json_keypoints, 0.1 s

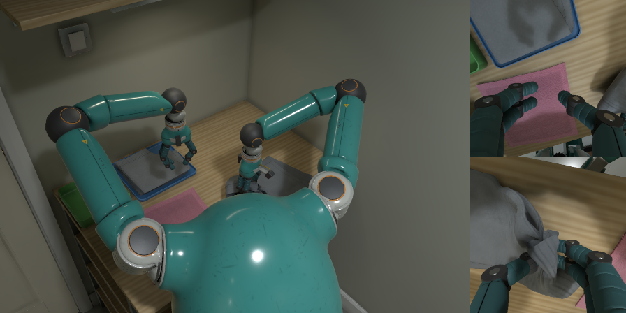R 360 -149 876, 3 -5 -100, -57 82 -6, 3, tips 0 -10 143, 12 11 145, -12 10 145. L 467 59 959, 0 0 -100, -8 -100 0, 26, tips 0 22 145, 12 -21 146, -12 -21 146. Base. Camera -436 239 1820, 68 -28 -67, -35 -94 4
{"right": {"points": [356.3, -143.1, 995.7, 366.2, -158.7, 876.6, 353.0, -139.6, 875.3], "thumb": [0.0, -9.9, 143.0], "index": [11.5, 10.6, 145.2], "middle": [-11.5, 10.4, 145.2]}, "left": {"points": [467.1, 59.4, 1078.9, 464.8, 36.1, 959.0, 468.4, 82.1, 958.9], "thumb": [0.0, 22.1, 145.4], "index": [11.5, -20.8, 146.5], "middle": [-11.5, -21.4, 146.5]}, "base": [0.0, 0.0, 0.000]}

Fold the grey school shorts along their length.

{"right": {"points": [356.2, -143.8, 998.2, 365.5, -158.4, 879.0, 354.1, -142.0, 877.8], "thumb": [0.0, 8.1, 133.6], "index": [11.5, -3.7, 138.8], "middle": [-11.5, -4.3, 138.7]}, "left": {"points": [468.1, 58.9, 1078.8, 466.0, 35.6, 958.9, 469.2, 81.6, 958.8], "thumb": [0.0, 22.0, 145.4], "index": [11.5, -20.7, 146.5], "middle": [-11.5, -21.3, 146.5]}}
